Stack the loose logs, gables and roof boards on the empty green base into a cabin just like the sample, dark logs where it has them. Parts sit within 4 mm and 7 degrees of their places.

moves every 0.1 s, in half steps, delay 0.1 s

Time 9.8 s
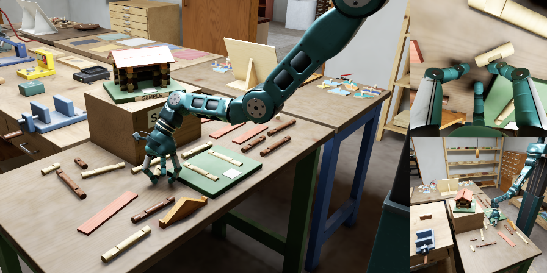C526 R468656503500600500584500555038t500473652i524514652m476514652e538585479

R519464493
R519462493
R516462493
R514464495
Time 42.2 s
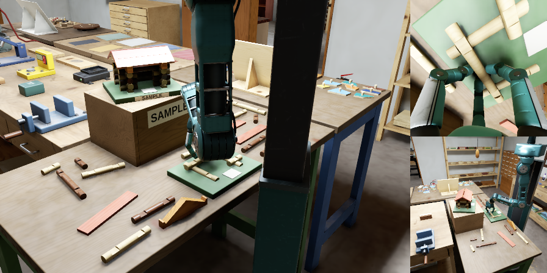C526 R500651528507599493478494403026t500480651i520512652m483510651e506599451

hold
R500502504
R501502504
R503502503
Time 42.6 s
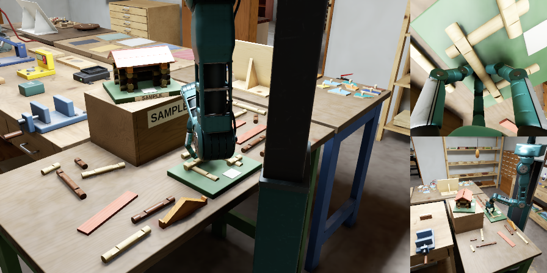C526 R500651528507599492478493403025t500480651i520512652m483510651e506599452

R504502499
R504504499
R501506497
hold
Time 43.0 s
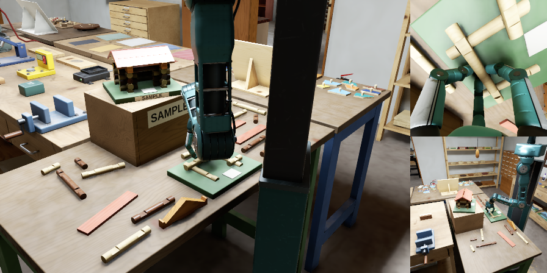C526 R500651528507599492478494403025t500481651i520512652m483510651e506599451

hold
hold
R501496497
R501490497
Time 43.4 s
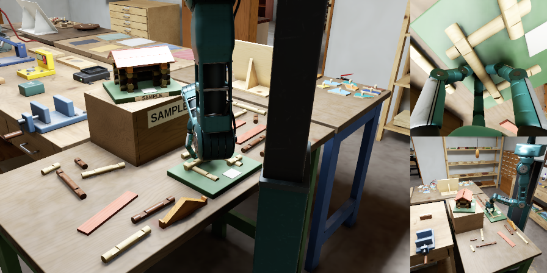C526 R500652528507599492478494403025t500481651i520512652m483510651e506599451

R500488500
R500488500
R498492501
hold
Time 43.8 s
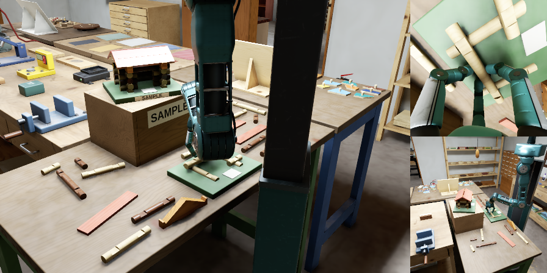C526 R501649528507599492478494403025t500481651i521512652m483510651e506599451

hold
hold
R500502500502500499500
R499504503i494497498
R498508501501500497500
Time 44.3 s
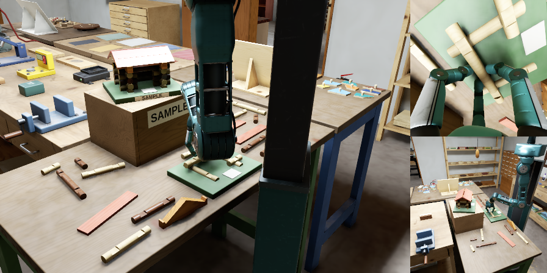C526 R500649528507599492478494403025t500481651i521512652m483510651e506599451

R498508501
R500506500
R500504500
R499502498
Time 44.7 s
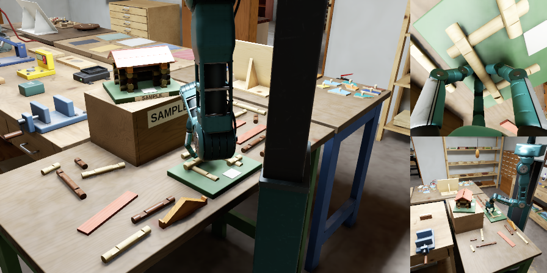C526 R500651528508599493478495403025t500481651i520512652m483510651e506599451

R499502496
hold
R498500501
R500500504
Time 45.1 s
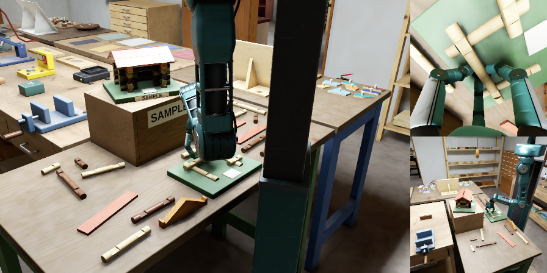C526 R500651528508599493478495403025t500481651i520512652m483510651e507599451

R503500507
R506500504
R504500499i494497497
R501502497i494497497m503499499
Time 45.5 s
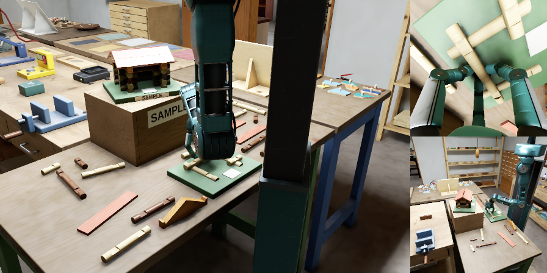C526 R500651529508599493478495403025t500481651i520512652m483510651e506599452

R499504498i494497497m503499499
R499504498i494498498m503500499
Ri494498498m502500499
Ri494498498m502500499
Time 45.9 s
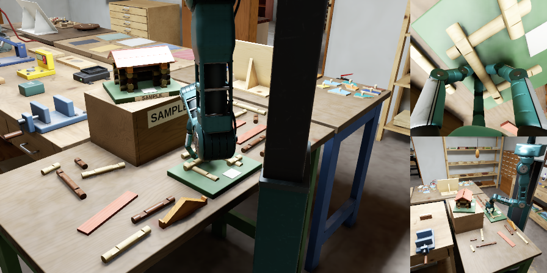C526 R500652528508599493477495403025t500481651i520512652m483510651e506599451

Ri494498498m502500499
Ri494498498m502500499
R500496500i494498498m502500499
R500490500i494498498m502500499
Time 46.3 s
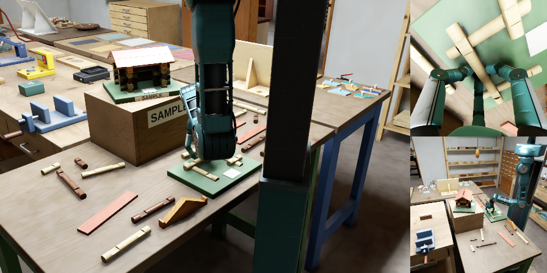C526 R500652528508599493477495403025t500481651i520512652m483510651e506599451

R500486500i494498498m502500499
R500488500i494498498m502500500
R498492501i494498498m502500500
Ri494498498m502500500
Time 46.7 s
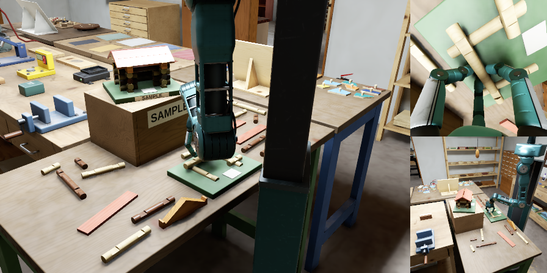C526 R500650528508599493478495403025t500481651i520512652m483510651e506599451

Ri494498498m503500499
Ri494498498m503500499
Ri494498498m503500499
R500502500i494498497m502500499
R499506503i494498497m502500499
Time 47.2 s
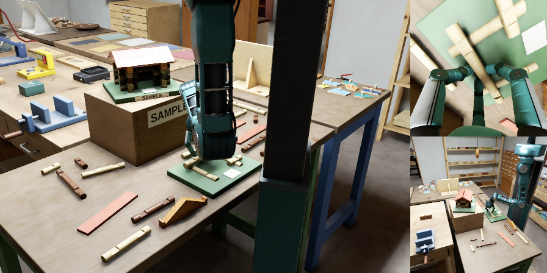C526 R500649528508599493478495403025t500481651i521512652m483510651e506599451

R499508503499500503500t500499500i494498497m502500499
R500508500i494498498m502500499
R500506500500500500500i494498498m502500499
R500504500t500501500i494498498m502500500
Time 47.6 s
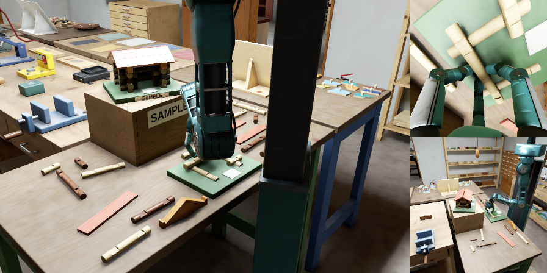C526 R500651529507599492478494403025t500480651i520512652m483510651e506599452

R503502501i494498498m502500500
R505500502i494498498m502500500
R501500504i494498498m503500499
R499500503i494498498m503500499
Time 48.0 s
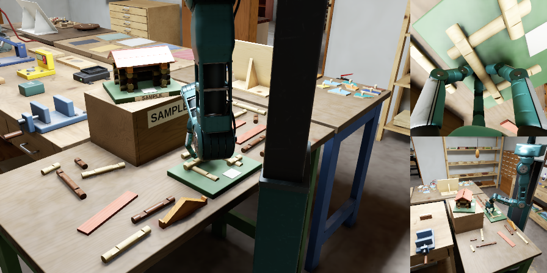C526 R500651529507599492478494403025t500481651i520512652m483510651e506599452

R496500500i494498498m503500499
R494500496i495497499
R498502494
R502502495
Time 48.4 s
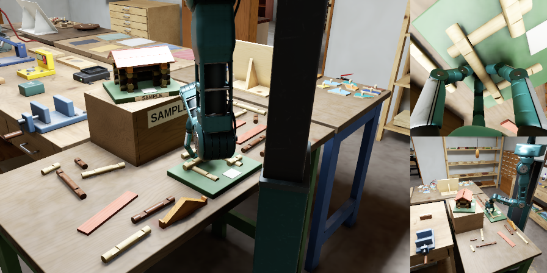C526 R499651528507599493478494403025t500481651i521512652m483510651e506599452

R503504497
R503504501i495497498
R503504501t500499500i497498499m501500500
Rt500500499
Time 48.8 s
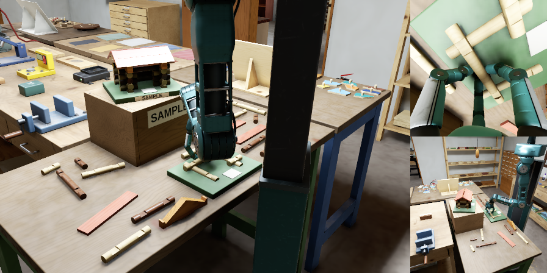C526 R500652528507599492478494403025t500480651i520512652m483510651e506599451

Rt500499500
Rt500500501
Rt500500501
Rt500499500i498499499m499501500
Rt500496501i501500500m496502501
Rt500494501i502501500m494503501
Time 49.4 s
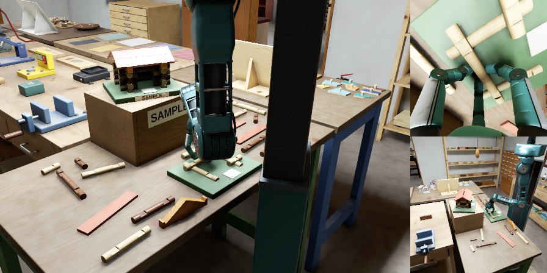C526 R500652528507599493478494403026t500480652i521512652m483510651e506599451

Rt500494501i503501500
Rt500493501m495503501
Rt500493501i502501500m495503501
R499496503t500491501i503502500m493504501
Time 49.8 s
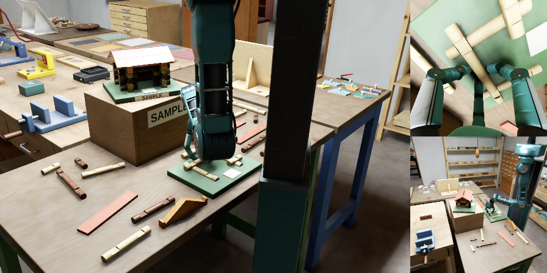C526 R500652528507599493478494403034t500475652i523513652m478513652e506599451

R499490503t500492501
R499482503t500497500m497502500
R497472499t500502500m501500500
R493452494502498499500t500503500
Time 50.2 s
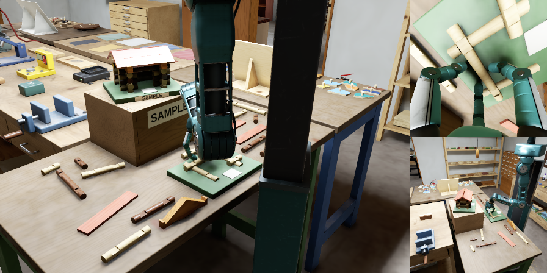C526 R500650529507599493478494403047t500467653i526515653m472516653e506599452

R486434486503496501500i498499500m503498500
R463426465503494501500t500502499i498499499m502499499
R442428446503492503500t500505499i493496498m506496498
R433444438501490504500t500501500i499499500m502499500
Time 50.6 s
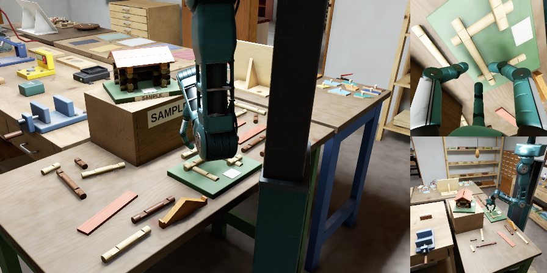C526 R496637525507600495480496402042t500470652i525514652m474515653e508599451

R432462437500490504500t500503499i496498499m505497499
R432478441500490504500t500500501i502501501m499501501
R429486444500490504500
R424490444500490504500
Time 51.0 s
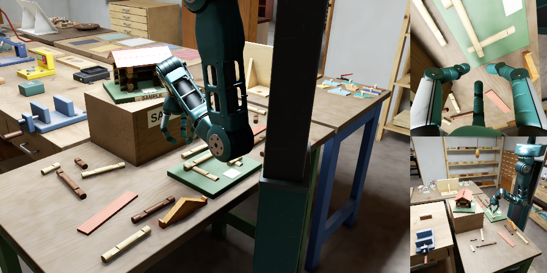C526 R481628511505600498488498401034t500473652i521512651m478512652e517598452

R417492442500488504500
R406498442498486507500
R394500443498484507500
R381500448498484505500
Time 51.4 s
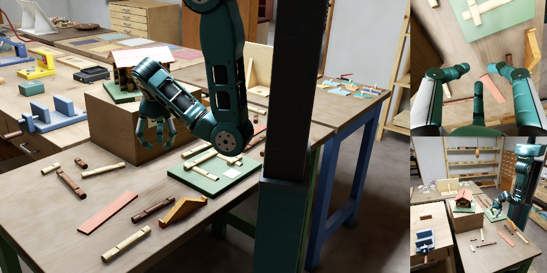C526 R464626499502600499497499400038t500473653i523513652m477514652e516599461

R372500458498482505500
R364502472499482503500
R362500488499482503500
R362500505499482503500
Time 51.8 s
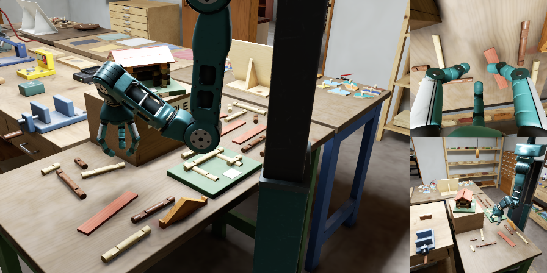C526 R437626490500600499510499401038t500473653i523513652m476514652e496600467

R364500519501482504500
R368500531501482504500
R370500541501484502500
R373502550503484501500
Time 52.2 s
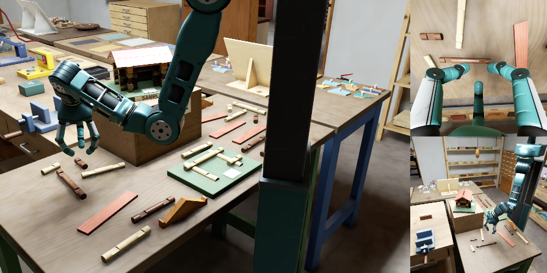C526 R408626493499600499523499403038t500473653i523513652m476514652e473595470

R379502554503484501500
R391504551501486502500
R403506549501488502500
R427510539503492501500
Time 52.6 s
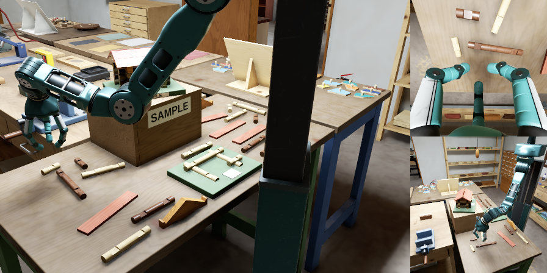C526 R382627504500600499534499406038t500473653i523513652m476514652e451583476

R449510529501494502500
R469510519501496502500
R483508511
R493506505
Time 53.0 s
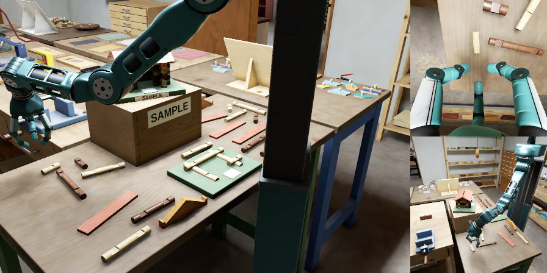C526 R370629510501600499539499408038t500473653i523513652m476514652e441572480

R497502503
hold
hold
hold
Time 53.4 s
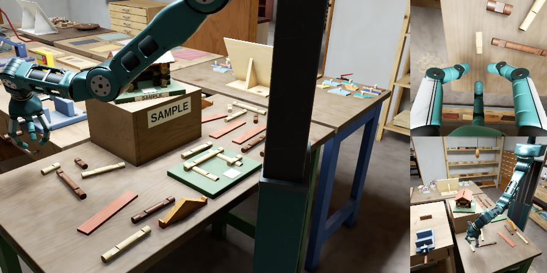C526 R369629511500600500539500408038t500473653i523513652m476514652e440572480

R500510500e502514499
R500526500e502530499
R500542500e502544499
R500550500e502546499
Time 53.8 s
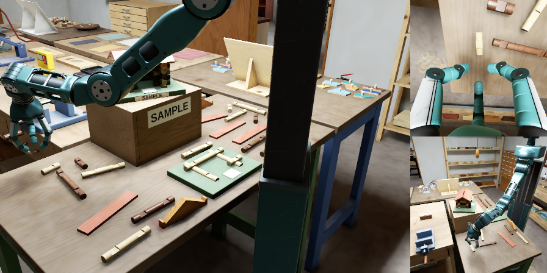C526 R369635511500600500539500408038t500473653i523513652m476514652e440577480

R500554500e502546499
R500550500e502546499
R500540500e502546499
R500526500e502538499
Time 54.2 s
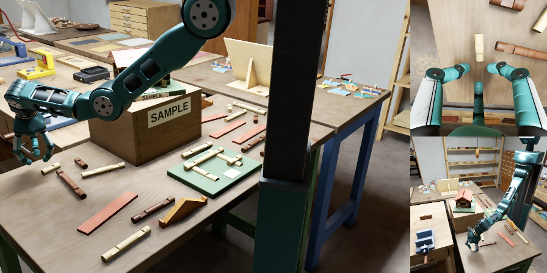C526 R369645511500600500539500408038t500473653i523513652m476514652e440585480

hold
hold
hold
hold
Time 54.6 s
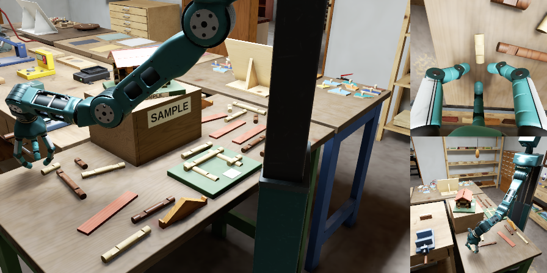C526 R369647511500600500539500408038t500473653i523513652m476514652e440589480

R503510503500496500500
R508520503500494500500
R508524503500494500500
R505524502
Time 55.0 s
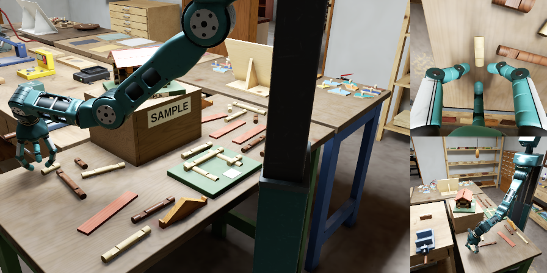C526 R370649511500600500541500409038t500473653i523513652m476514652e441590481

R503530501501498502500
R500532500
R499526498
R497514499t500504500i498499500m502499500
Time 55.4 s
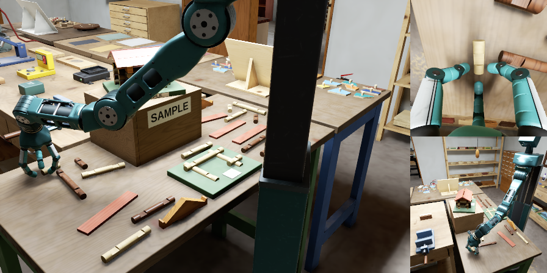C526 R370656512500600500543500410038t500473653i523513652m476514652e442591481

R500506500t500509500i493496500m507496500
Rt500512500i490494500m510494500
Rt500503499i498499499m503498499
Rt500505497i494497497m506497497
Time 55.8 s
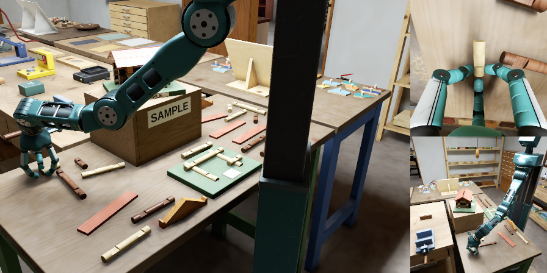C526 R370657512499600500543501410022t500482653i518510653m483510653e442591481

hold
Rt500505498m504497498
Rt500504499i494497498
Rm501499500
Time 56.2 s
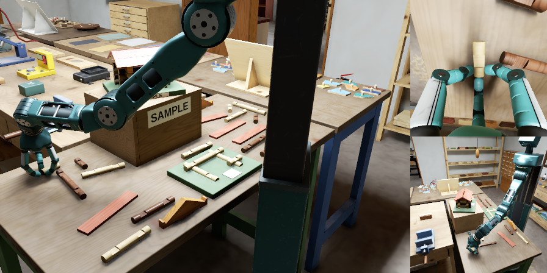C526 R370657511499600500543501410018t500482652i517510652m487507650e442591481

hold
hold
R500490500
R502476499
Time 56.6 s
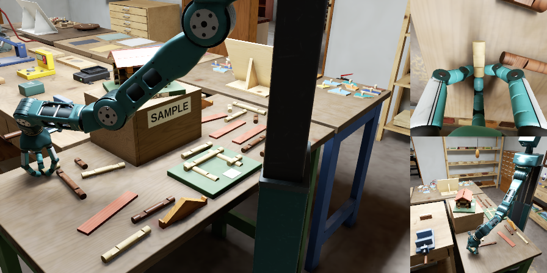C526 R371657511499600500543500410018t500482652i517510652m488507650e442591481

R507464495500498500500
R517460489500494500500
R536464477500490500500
R553470466499486498500
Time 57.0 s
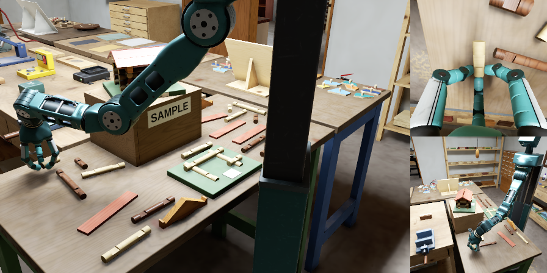C526 R373649510499600500545501411018t500482652i517510652m488507650e445594480

R573482452499482498500
R586492445499478498500
R584500445499478498500
R572504452499480498500
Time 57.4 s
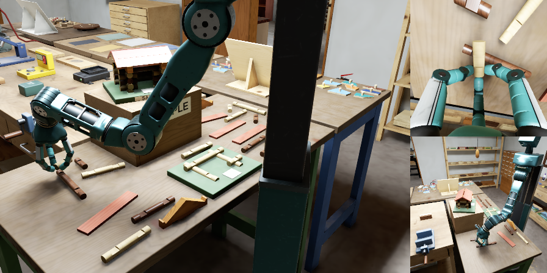C526 R389646499499600501557501418018t500482652i517510652m488507650e460606474

R553510464499486498500
R532512479499492498500
R515508490
R504504499499498498500
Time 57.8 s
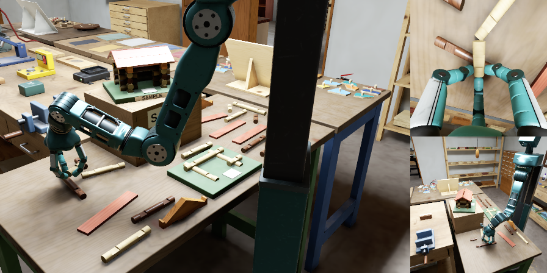C526 R399647493499600500565501424018t500482652i517510652m488507650e472612471

hold
hold
R500498500
R500490500e500490500
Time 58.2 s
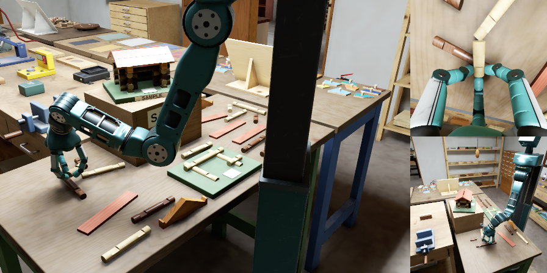C526 R399647493500600500565500424018t500482652i517510652m488507650e472612471

R500476500e500474500
R500460500e500462500
R500450500e498458501
R500448500e496458501
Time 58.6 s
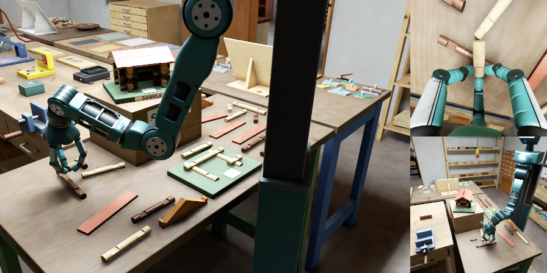C526 R399641493500600500565500424018t500482652i517510652m488507650e472608471

R500456500e500460500
R500460500e500460500
R500462500e500460500
R500464500e502460499
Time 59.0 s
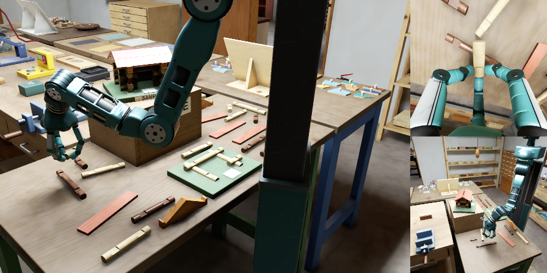C526 R399631493500600500565500424018t500482652i517510652m488507650e472599471

R500474500e506462500
hold
hold
hold
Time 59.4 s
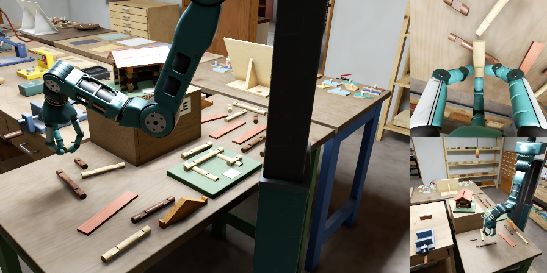C526 R399627493500600500565500424018t500482652i517510652m488507650e472591471

hold
hold
hold
B493500495
B482500487
